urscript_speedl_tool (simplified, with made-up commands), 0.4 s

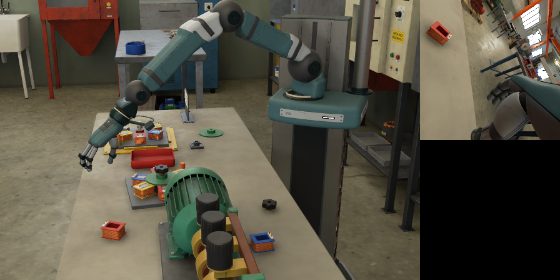R -330 572 1420, -23 95 19, -69 -3 -72, 62, tips 15 8 124, 21 85 125, 4 85 125. Base. Camera 681, 0 33 94, 100 1 0

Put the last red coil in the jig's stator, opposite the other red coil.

speedl(in_tool([0.248, 0.163, -0.044, -0.17, -0.17, -0.58]), a=5)
rq_move(91)
set_thumb([0.000, 0.000, 0.000])
set_index([0.000, 0.000, 0.000])
set_middle([0.000, 0.000, 0.000])
set_base([0.000, 0.000, 0.000])
